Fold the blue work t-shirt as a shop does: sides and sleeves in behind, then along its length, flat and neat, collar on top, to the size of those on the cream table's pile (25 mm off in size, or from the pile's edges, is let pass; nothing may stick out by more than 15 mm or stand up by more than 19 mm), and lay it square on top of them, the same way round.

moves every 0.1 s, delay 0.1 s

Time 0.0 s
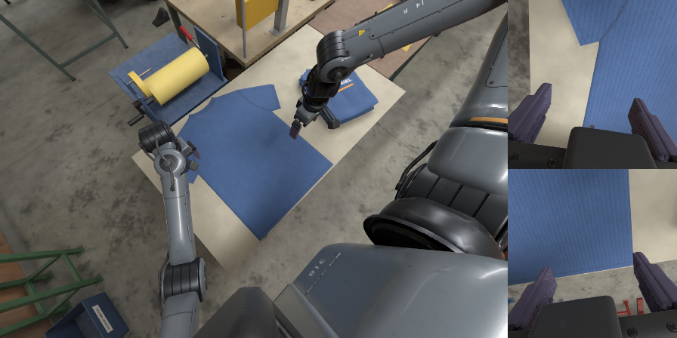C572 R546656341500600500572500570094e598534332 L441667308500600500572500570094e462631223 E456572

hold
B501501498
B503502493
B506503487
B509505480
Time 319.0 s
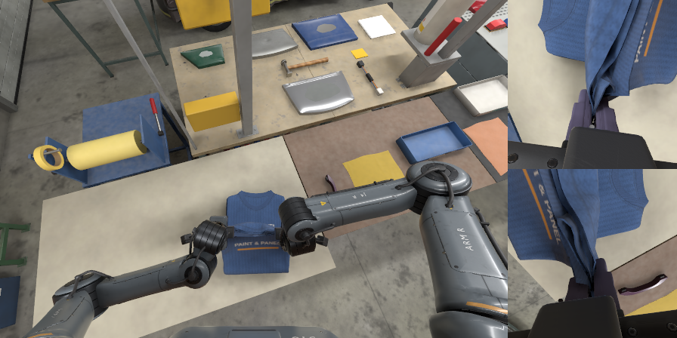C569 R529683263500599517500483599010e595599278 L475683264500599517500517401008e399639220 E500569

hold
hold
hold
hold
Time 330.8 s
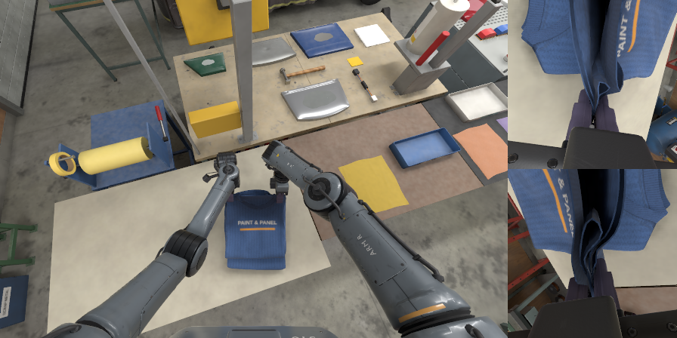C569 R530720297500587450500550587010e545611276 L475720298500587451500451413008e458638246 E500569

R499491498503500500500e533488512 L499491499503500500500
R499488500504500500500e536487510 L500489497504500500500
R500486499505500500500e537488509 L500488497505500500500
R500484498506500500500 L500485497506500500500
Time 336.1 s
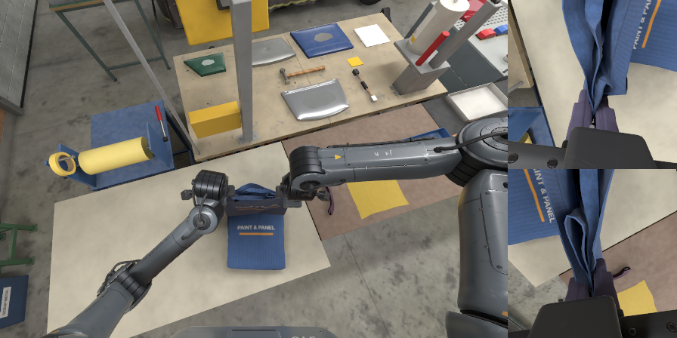C569 R530671292500599514500486599010e597572284 L476671292500599513500513401008e419646225 E500569

hold
hold
hold
hold
hold
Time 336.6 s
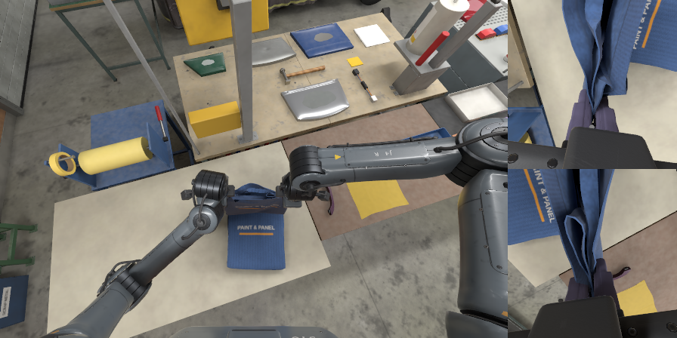C569 R530671292500599514500486599010e597572284 L476671292500599513500513401008e419646225 E500569

hold
B497500500
B490500500
B482500500
B473500500
L500500499501500500500 B465500500
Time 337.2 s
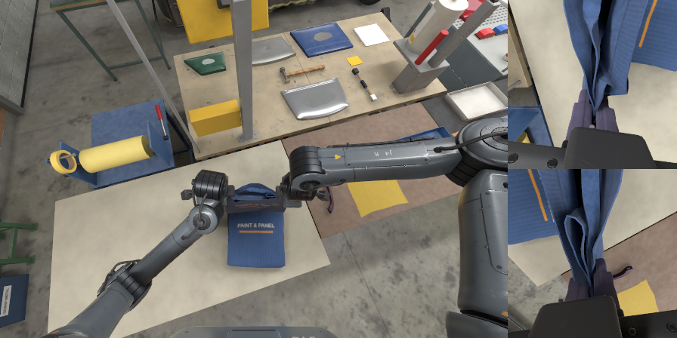C569 R530670292500599514500486599010e597572284 L476671292500599513500513401008e420646225 E500569

B457500500
B451500501
L500500500 B445500501
B440499500
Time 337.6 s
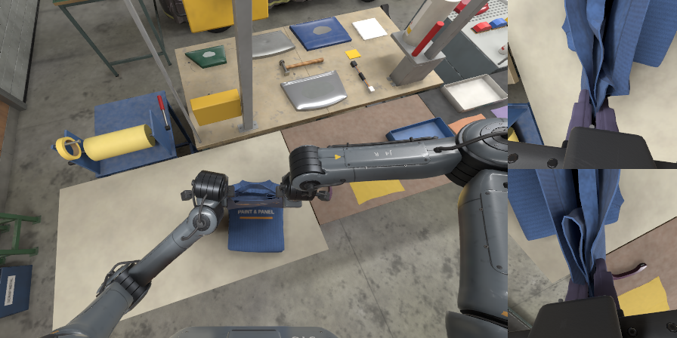C569 R530670292500599514500486599010e597572284 L476671292500599514500514401008e419646224 E500569

B437499500
B434500500
B433500500
B432500501
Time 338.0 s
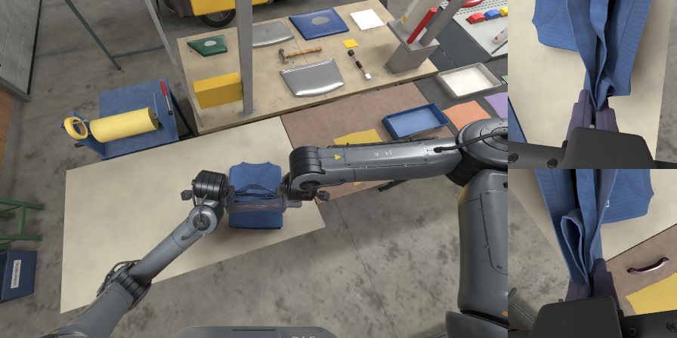C569 R530670292500599514500486599010e597572284 L476670292500599514500514401008e419646225 E500569

B432500501
B434500500
B437499500
B441499500
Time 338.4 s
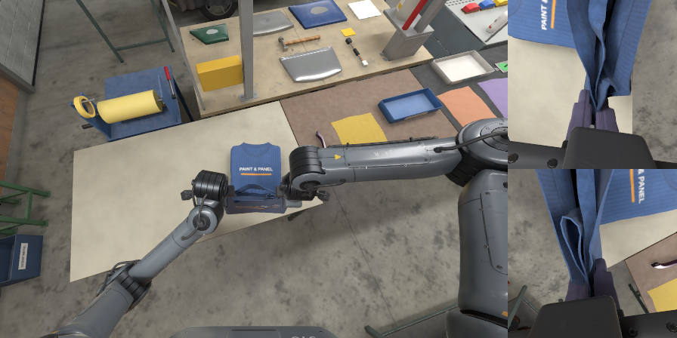C569 R530671292500599514500486599010e597572284 L476671292500599514500514401008e419646225 E500569

B445500500
B451500500
B458500501
B465500501
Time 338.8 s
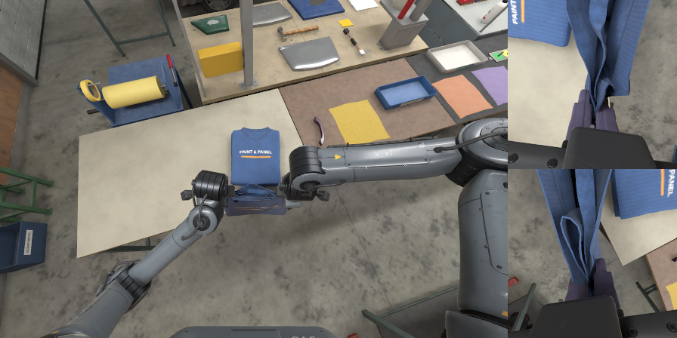C569 R530671291500599514500486599010e597572284 L476671292500599514500514401008e419646225 E500569

B473500500
B481500500
B490500500
hold
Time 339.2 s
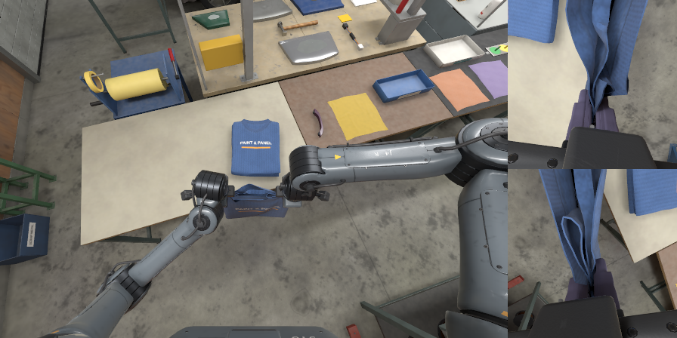C569 R530671291500599514500486599010e597572284 L476671292500599514500514401008e419646225 E500569

hold
hold
hold
hold
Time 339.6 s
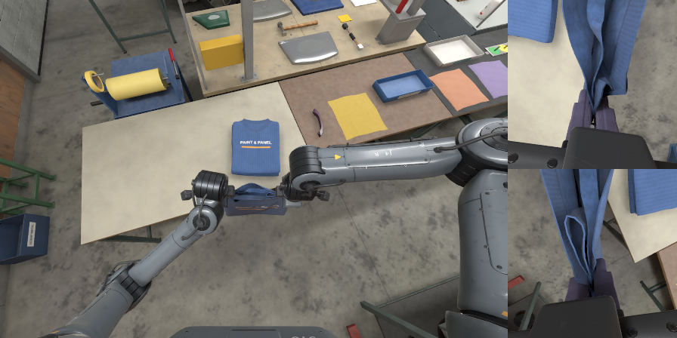C569 R530671292500599514500486599010e597572284 L476671292500599514500514401008e419646225 E500569

hold
hold
hold
hold
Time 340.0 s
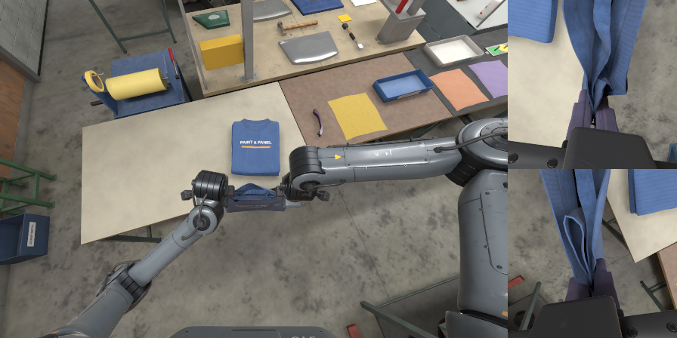C569 R530671292500599514500486599010e597572284 L476671292500599514500514401008e419646225 E500569

hold
hold
hold
hold
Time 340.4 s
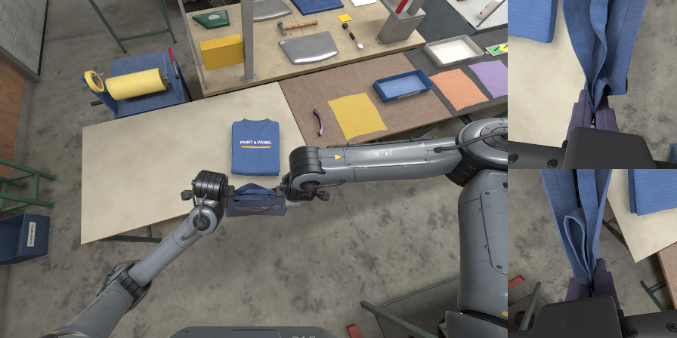C569 R530671292500599514500486599010e597572284 L476671292500599514500514401008e419646225 E500569

hold
hold
hold
hold
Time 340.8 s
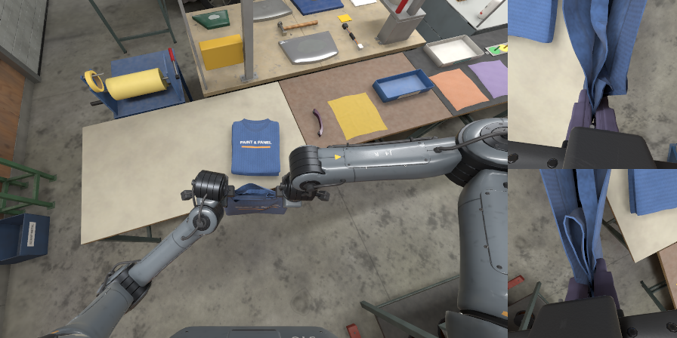C569 R530671292500599514500486599010e597572284 L476671292500599514500514401008e419646225 E500569

hold
hold
hold
hold
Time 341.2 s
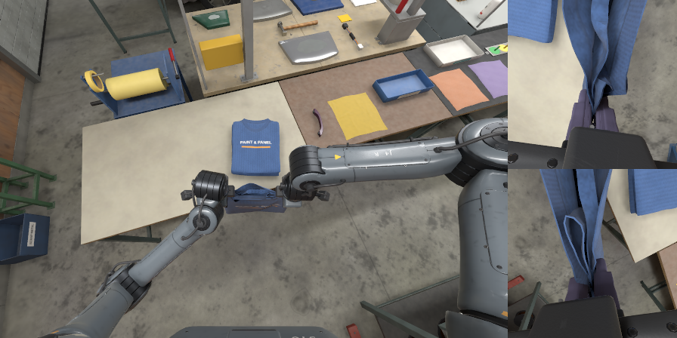C569 R530671292500599514500486599010e597572284 L476671292500599514500514401008e419646225 E500569

hold
hold
hold
hold
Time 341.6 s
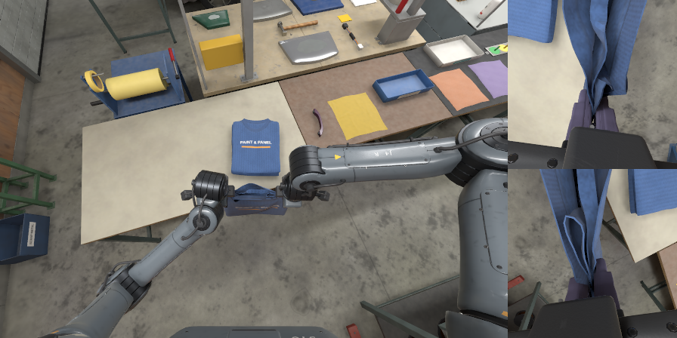C569 R530671292500599514500486599010e597572284 L476671292500599514500514401008e419646225 E500569

R500502500499500500500 L500502500499500500500
R500504500 L500504500
R500506500498500500500 L500506500498500500500
R500508500497500500500 L499508501497500500500
R500511501496500500500 L499510502496500500500
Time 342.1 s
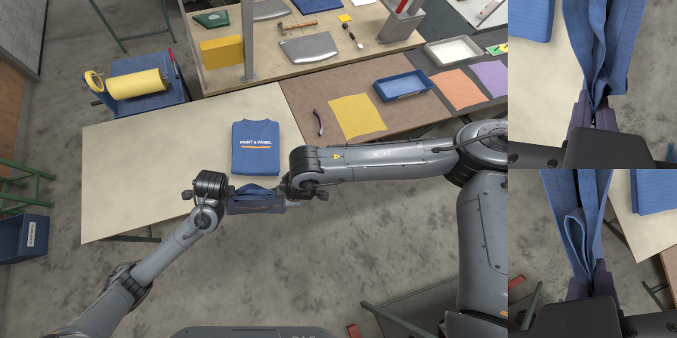C569 R530672292500599512500488599010e597573284 L476672292500599512500512401008e421646224 E500569

R500513501495500500500 L499512501495500500500
R500514501494500500500 L499515500494500500500
R500516501493500500500 L498517501493500500500
R500517501493500500500 L499517501493500500500
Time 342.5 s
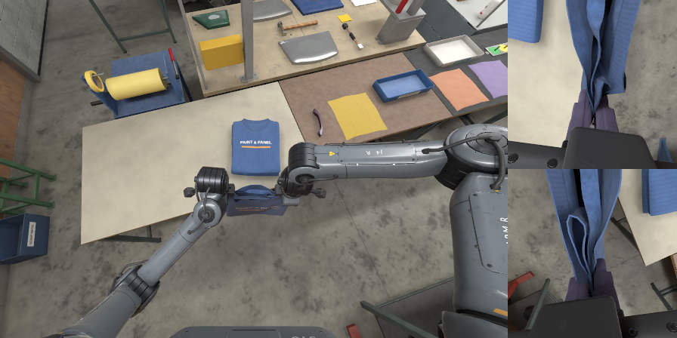C569 R530678292500600504500496600010e595576284 L475678292500600504500504400008e425647223 E500569

R500518501493500500500 L499517501493500501500
R500518500493501500500 L498518501493500501500
R499517501493501500500 L499518501493500500500
R499517501493500500500 L499518501493500500500
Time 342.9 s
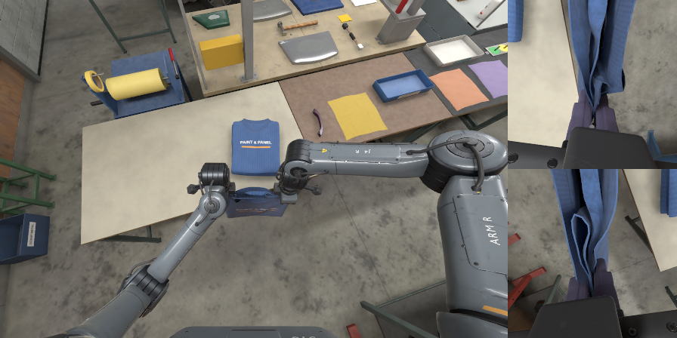C569 R530686292500600492501508600010e593581284 L475686293500600493500493400008e431648223 E500569

R500518501492500500500 L499517501493501500500
R500518501492500500500 L499517501493500500500
R500517501493500500500e487508502 L499518501492500500500
R501517501493500500500 L499517502492500500500
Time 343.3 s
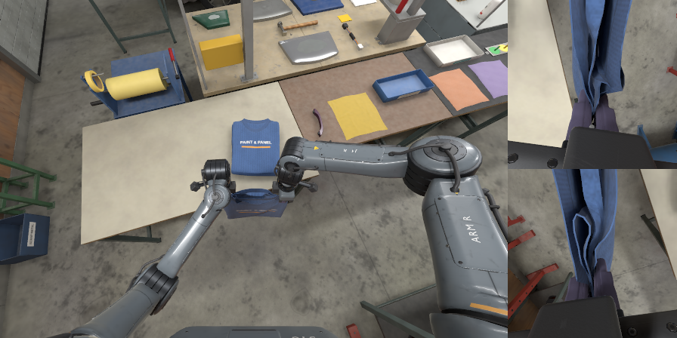C569 R530694293500598481501519598010e588587285 L474694293500598481499481402008e438648224 E500569

R501517501493500500500 L500517502493500500500
R500518501493500501500 L500517501493500500500
R500518500492500500500 L499517501493500501500
R500517501492500500500 L499517502493500501500
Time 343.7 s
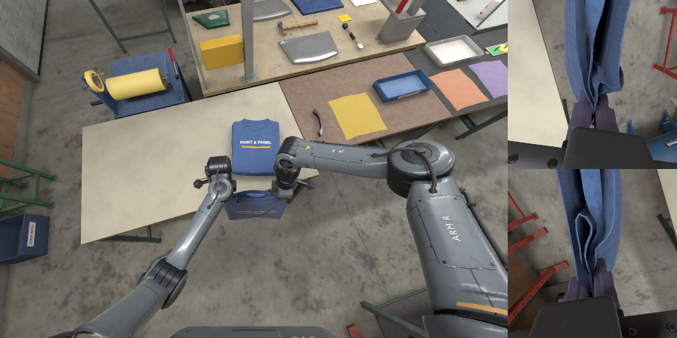C569 R530702293500595470501530595010e582591285 L474702294500595470499470405008e444647228 E500569

R500517501493500500500 L500517502493500500500
R501517501493500500500 L501517501493500500500
R500516501493500500500 L500516501493500500500
R500515501494500500500 L500514502494500500500
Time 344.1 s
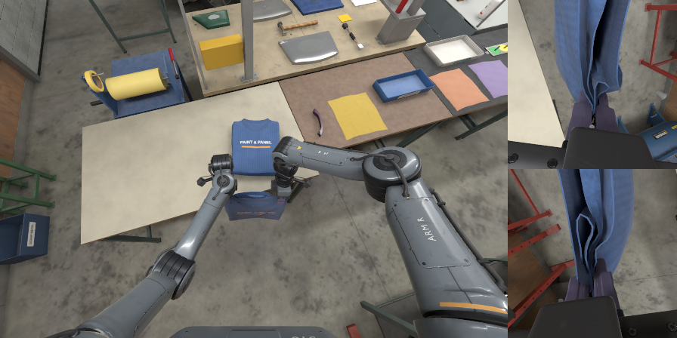C569 R530710293500591459501541591010e572598284 L474710294499591459499459409008e449645233 E500569

R500513501495500500500 L500512501495500500500
R500510500495500500500 L501510501496500500500
R500508500496500499500 L500508501496500500500
R500506500497500499500 L500506501497500500500
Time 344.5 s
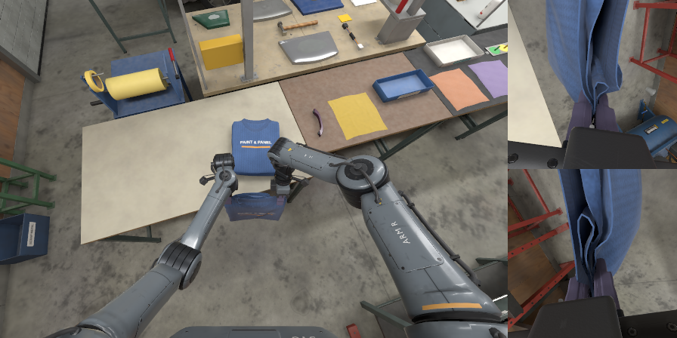C569 R530715294499587451501549587010e560604282 L474715295500587452499452413008e453643239 E500569

R500504501498500500500 L500504500
L500502500499500500500
hold
hold
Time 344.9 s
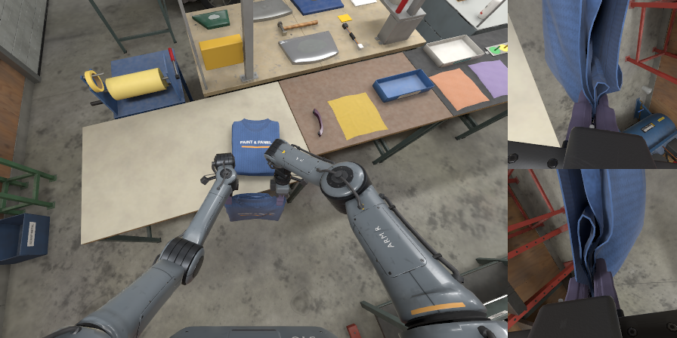C569 R530718294500586449501551586010e554606280 L474718295500586449499449414008e455641242 E500569

hold
hold
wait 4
R500504500e498503500 L500503500e501502503
R500511500e498511500 L500511500e501509503
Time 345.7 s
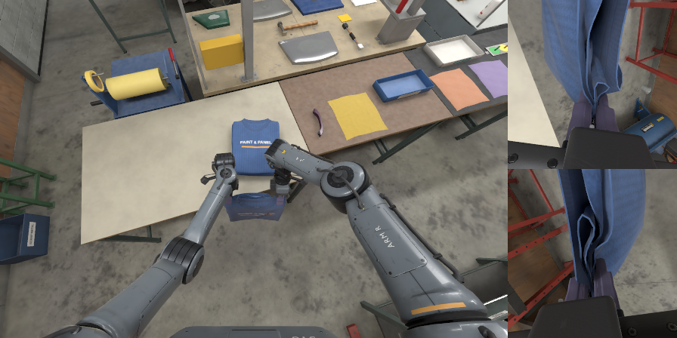C569 R530717294500586449501551586010e554606280 L474717295500586449499449414008e455641242 E500569

R500519499e498519499 L500519500e501517501
R500524499e494524497 L500524500e501519501
R500524500e493524497 L500523500e502519502
R500521500e497521499 L500521501e501519501
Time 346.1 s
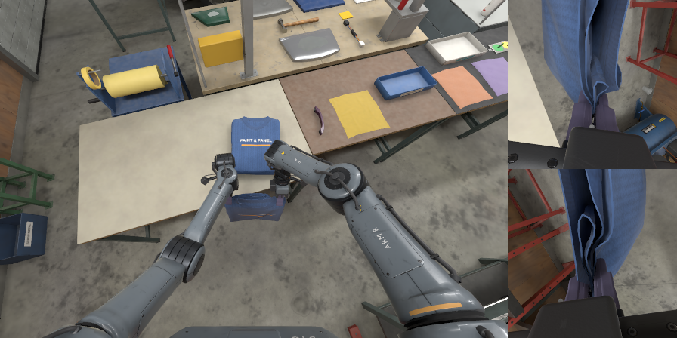C569 R530719294500586449501551586010e552607279 L474719295500586448499448414008e456641243 E500569

R500519500e499519500 L500519501e500519500
R500516500e502517502 L500516500e499519500
R500510500e508511505 L500510500e497519498
Le498510499
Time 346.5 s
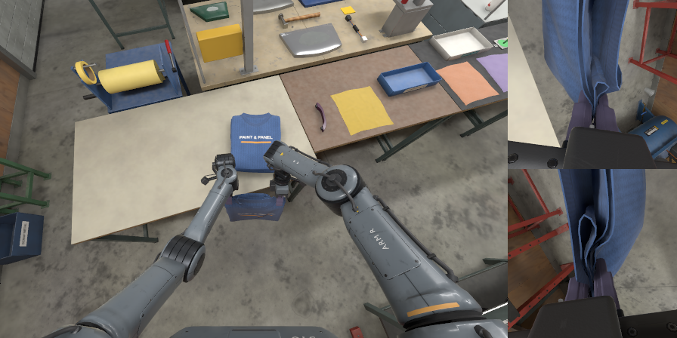C569 R530719294500586449501551586010e552607279 L474719295500586449499449414008e456641243 E500569

hold
hold
hold
hold
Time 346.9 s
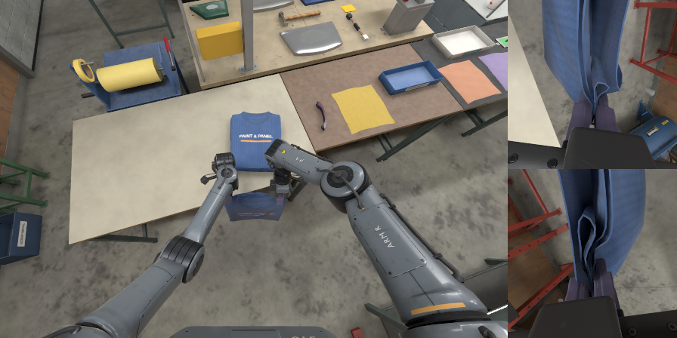C569 R530718294500586449501551586010e554606280 L474718295500586449499449414008e455641242 E500569

hold
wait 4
B503500500
B510500500
B519500500
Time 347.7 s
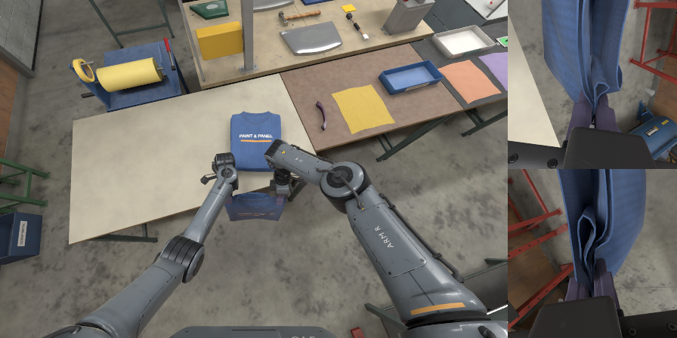C569 R530718294500586449501551586010e554606280 L474718295500586449499449414008e455641242 E500569

L500499502 B528500500
B537499500
B545499500
B552499500
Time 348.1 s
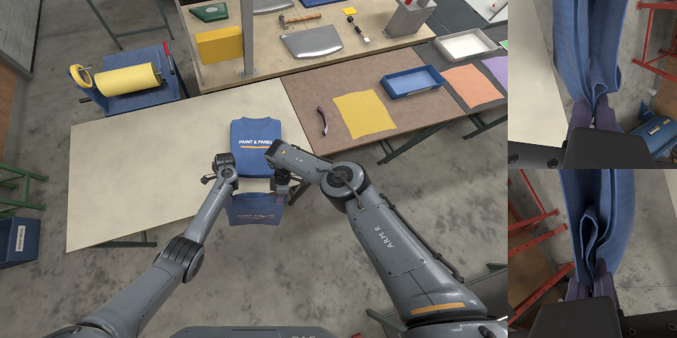C569 R530718294500586449501551586010e554606280 L474718295500586449499449414008e455641242 E500569

B557500500
B562500500
B565499500
B566499500
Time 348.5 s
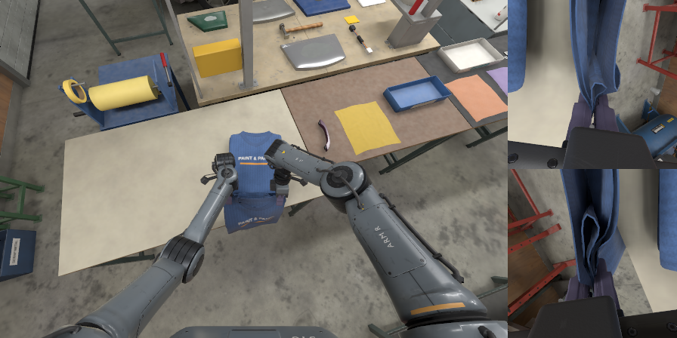C569 R530718294500586449501551586010e554606280 L474718295500586449499449414008e455641242 E500569

B567499500
B567499500
B564500500
B561500500
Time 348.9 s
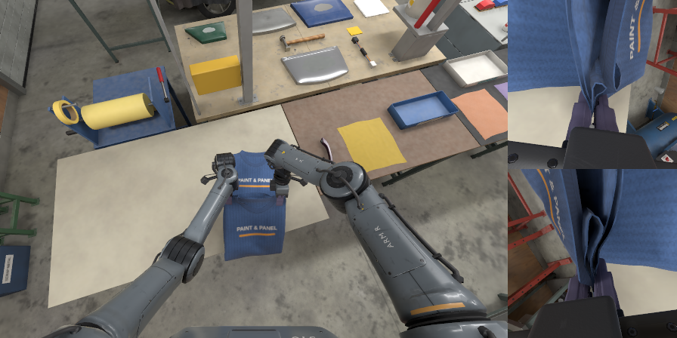C569 R530718294500586449501551586010e554606280 L474718295500586449499449414008e455641242 E500569

B556499500
B551499500
B544500500
B536500500
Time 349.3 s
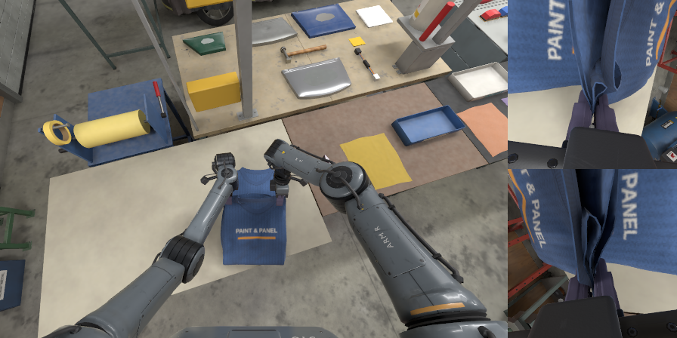C569 R530718294500586449501551586010e554606280 L474718295500586449499449414008e455641242 E500569

B527500500
B518500500
B509500500
hold
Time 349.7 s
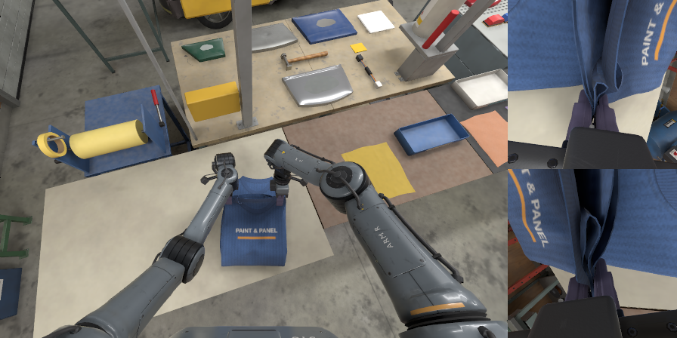C569 R530718294500586449501551586010e554606280 L474718295500586449499449414008e455641242 E500569

hold
hold
hold
hold
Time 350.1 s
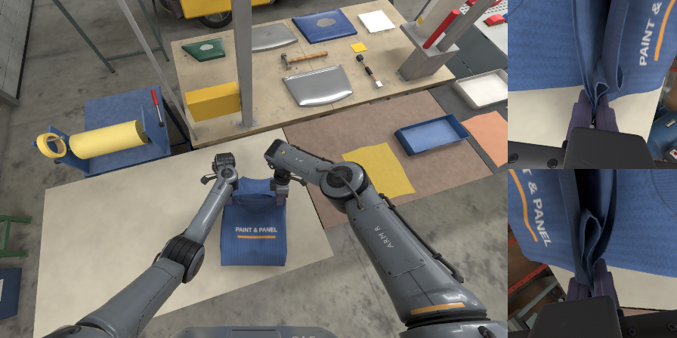C569 R530718294500586449501551586010e554606280 L474718295500586449499449414008e455641242 E500569

hold
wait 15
B501500500
B511499499
B525497498
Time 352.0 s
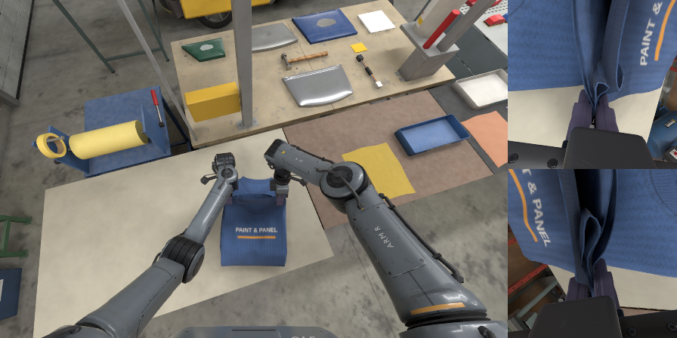C569 R530718294500586449501551586010e554606280 L474718295500586448499448414008e455641242 E500569

B537496497
B539496497
B530497497
B514498499
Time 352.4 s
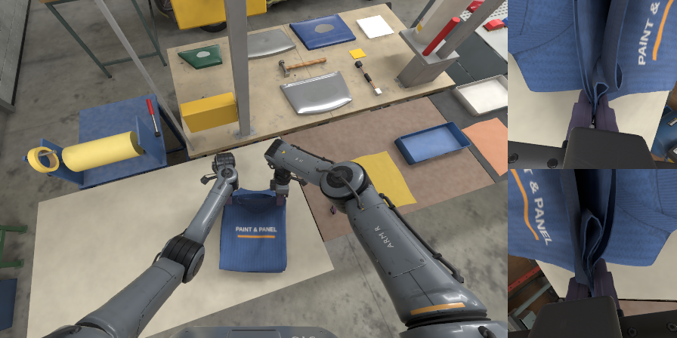C569 R530717295499586449501551586010e554606278 L474717296500586449499449414008e455641240 E500569

hold
hold
hold
hold
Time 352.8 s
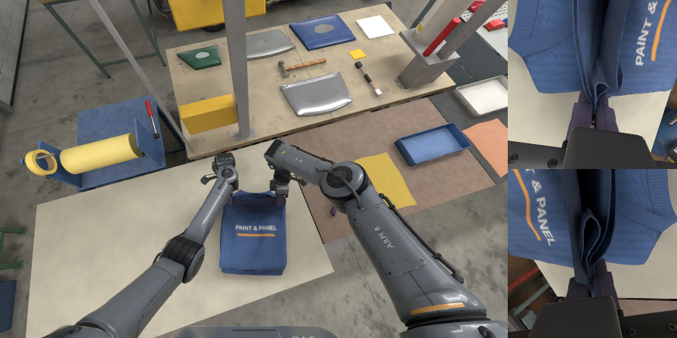C569 R530718294500586449501551586010e554606280 L474718295500586449499449414008e455641242 E500569

hold
hold
hold
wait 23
R500501500
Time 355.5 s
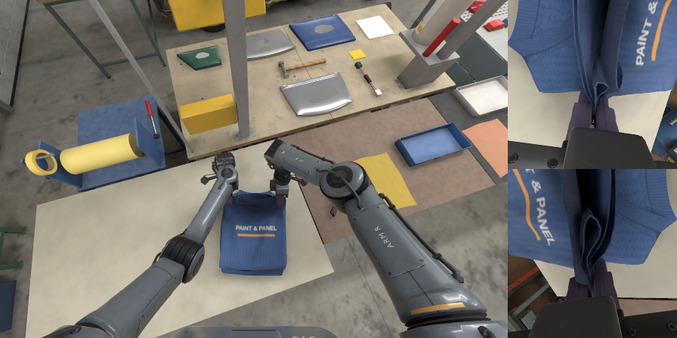C569 R530718294500586449501551586010e554606280 L474718295500586449499449414008e455641242 E500569

R500505500e500505500 L500505500e500505500
R500513500e501513501 L500513500e500513500
R501518500e501519501 L500519500e500520500
R500519500e501520500 L500519500e500521500
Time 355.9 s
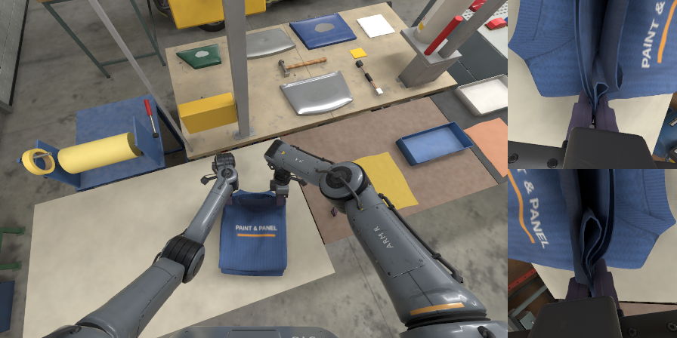C569 R530718294500586449501551586010e554605280 L474718295500586449499449414008e455640242 E500569

R500515500e501516500 L500515500e500517500
R500508500e500508500 L500508500e500508500
hold
hold
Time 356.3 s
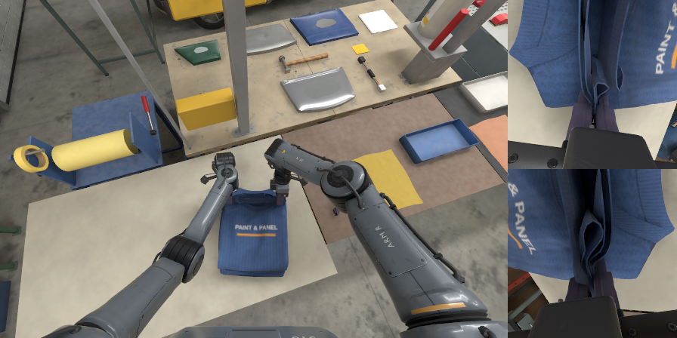C569 R530717294499586449501551586010e554606280 L474717295500586449499449414008e455641242 E500569

hold
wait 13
R500498502500499500500 L500498502
R500496505 L500496505500499500500
R500497506499499500500 L500497506
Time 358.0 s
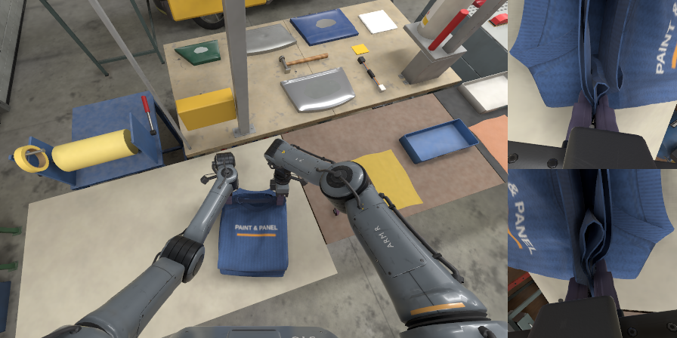C569 R530717295500586449501551586010e554606280 L474717295500586449499449414008e455641243 E500569

R500499505 L500499506
hold
R500500502500500500510 L500500501500500500510
R500499502500500500508 L501500501
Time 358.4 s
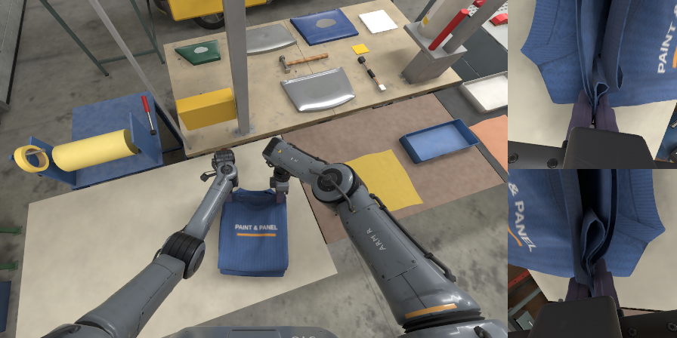C569 R530716297500585448500552585010e550606279 L474716298500586449500449414008e456640245 E500569

R500499503500500500516 L500500503500500500518
R501501504 L500500504
R500502503500500500518 L500501504500500500506
R500502503 L500502503
